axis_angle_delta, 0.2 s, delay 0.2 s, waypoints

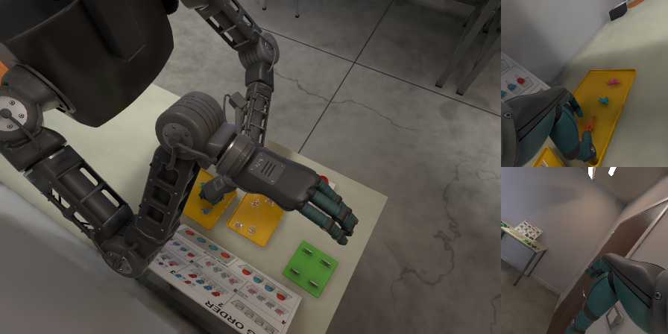R 587 -119 521, 50 1 -87, 87 0 50, 96, tips 15 -12 123, 21 106 124, 4 106 125, -13 107 122. L 264 -44 20, -4 3 -100, 59 81 0, 19, tips 17 -23 106, 17 -70 108, 7 -44 74, -10 -40 66. Base. Camera 620 -289 995, -29 35 -89, 84 53 -7

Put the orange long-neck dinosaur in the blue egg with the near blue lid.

right position: 0.0 0.0 0.0; thumb: 0.0 0.0 0.0
left position: -0.4 0.2 -1.5; rotation: -0.56 -0.77 -0.30 0.1; thumb: 0.0 0.0 0.0; index: 0.0 0.1 0.0; middle: 0.0 0.0 0.0; ring: 0.0 0.0 -0.1
base: 0.0 0.0 0.0
